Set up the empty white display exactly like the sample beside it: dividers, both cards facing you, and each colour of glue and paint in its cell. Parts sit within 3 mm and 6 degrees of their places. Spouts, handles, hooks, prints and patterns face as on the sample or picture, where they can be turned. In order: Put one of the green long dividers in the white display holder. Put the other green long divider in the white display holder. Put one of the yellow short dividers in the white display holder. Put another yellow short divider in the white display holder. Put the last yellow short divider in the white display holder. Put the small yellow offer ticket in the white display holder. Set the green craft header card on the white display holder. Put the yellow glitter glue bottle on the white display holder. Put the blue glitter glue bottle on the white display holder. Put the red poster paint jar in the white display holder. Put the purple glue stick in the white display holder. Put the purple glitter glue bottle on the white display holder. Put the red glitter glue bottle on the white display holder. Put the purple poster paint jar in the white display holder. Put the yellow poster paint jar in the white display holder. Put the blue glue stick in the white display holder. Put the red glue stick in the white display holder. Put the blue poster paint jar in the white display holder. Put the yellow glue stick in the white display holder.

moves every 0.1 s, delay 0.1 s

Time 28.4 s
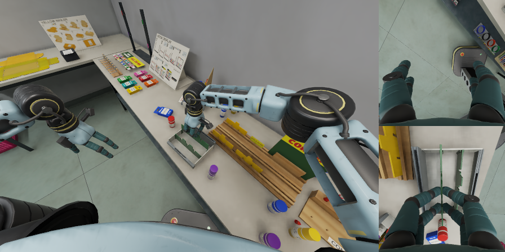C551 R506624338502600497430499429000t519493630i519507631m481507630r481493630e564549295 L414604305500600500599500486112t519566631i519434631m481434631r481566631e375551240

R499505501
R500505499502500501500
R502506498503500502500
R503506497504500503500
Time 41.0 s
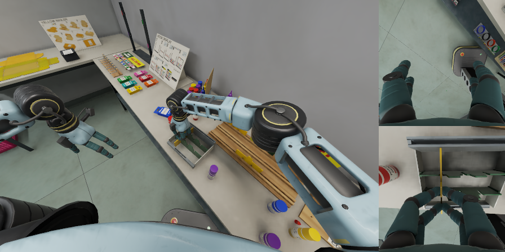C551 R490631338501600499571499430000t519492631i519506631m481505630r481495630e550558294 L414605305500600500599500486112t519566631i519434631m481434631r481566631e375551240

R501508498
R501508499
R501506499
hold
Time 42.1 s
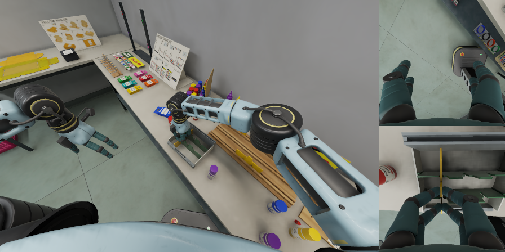C551 R490634338501600499571499430000t519492631i519506631m481505630r481495630e549559294 L414605305500600500599500486112t519566631i519434631m481434631r481566631e375551240

Rt500505498i500490495m500492496r500507496
R501498499t500499500i500501500m500501500r500499500
Rt500498500i500503500m500503500r500498500
R501496499t500496500i500504500m500504500r500496500
R501491499t500489500i500513500m500511500r500489500
R503485499500499500500t500488500i500514500m500513501r500487501
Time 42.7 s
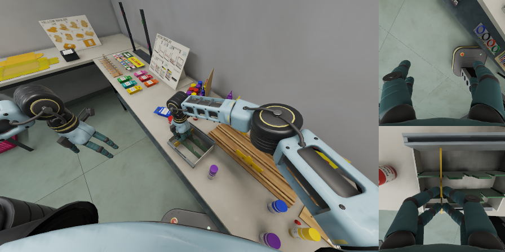C551 R490634338501600499571499430003t519489631i519509631m481508631r481492630e549559294 L414605305500600500599500486112t519566631i519434631m481434631r481566631e375551240

R512479501500495500500
R524475504500489500500r500493500
R535478507500483500500t500499500i500502500m500503500
R543484508500478500500
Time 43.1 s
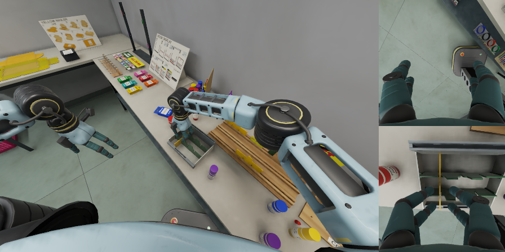C551 R493629339501600499574499433028t519478631i519522631m481520631r481480631e553556294 L414605305500600500599500486112t519566631i519434631m481434631r481566631e375551240

R546491509500476500500
R548495509500474500500
R548497510500474500500
R548498510500474500500
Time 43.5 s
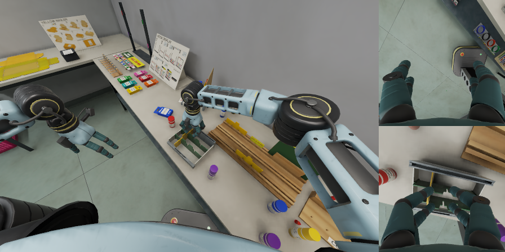C551 R505625342501600500588499452028t519478631i519522631m481522631r481478631e564553295 L414605305500600500599500486112t519566631i519434631m481434631r481566631e375551240

R548498510500474500500
R548498510500474500500
R549498510500474500500
R549499510500474500500
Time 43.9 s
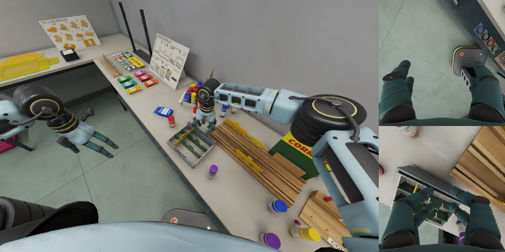C551 R520624345500600500597500478028t519478631i519522631m481522631r481478631e574553294 L414605305500600500599500486112t519566631i519434631m481434631r481566631e375551240

R548499509500474500500
R548499509500474500500
R548498509500474500500
R548498510500474500500
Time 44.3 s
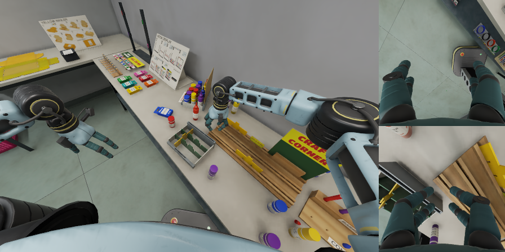C551 R534624349500600500600500505028t519478631i519522631m481522631r481478631e582553291 L414605305500600500599500486112t519566631i519434631m481434631r481566631e375551240

R548498510500474500500
R548499510500474500500
R549499510500474500500
R548500510500474500500
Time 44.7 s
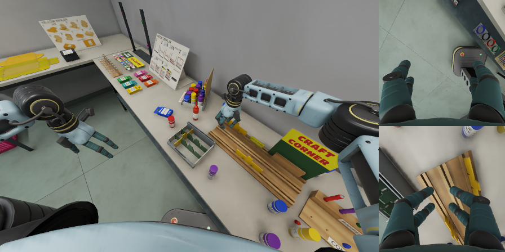C551 R548624352500600500595500531028t519478631i519522631m481522631r481478631e589553289 L414605305500600500599500486112t519566631i519434631m481434631r481566631e374551240

R548501509500474500500
R546503509501475500500
R538506507501480500500
R529509505501487500500
